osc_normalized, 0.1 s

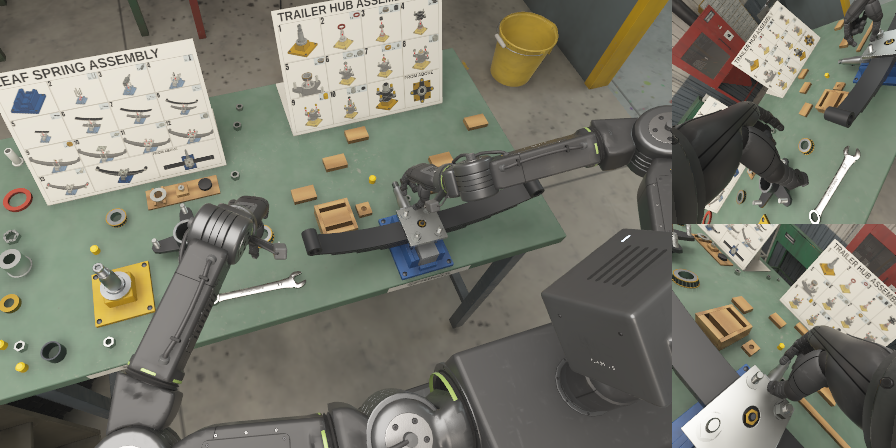R 505 -17 121, -3 13 -99, 97 25 1, 16, tips 12 19 105, 13 58 105, 6 37 62, -8 34 56, -18 33 50. L 452 310 234, 0 0 -100, -90 43 0, 45, tips 13 0 104, 13 -79 106, 6 -37 62, -8 -34 55, -18 -33 50. Base. Camera 42 323 988, 45 -17 -88, -30 -95 3

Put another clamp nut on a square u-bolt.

[0.088, -0.065, -0.069, 0.062, 0.014, -0.091, 0.58, 0.000, 0.000, 0.000, 0.000, 0.000, 0.000, 0.000, 0.000, 0.000, 0.000, 0.000, 0.000, 0.000, 0.000, 0.000, 0.000, 0.000, 0.000, 0.000, 0.000, 0.000, -0.11, 0.000, 0.000, 0.000, 0.000, 0.000, 0.000, 0.000, 0.000, 0.000, 0.000, 0.000, 0.000, 0.000, 0.000, 0.000, 0.000, 0.000, 0.000]
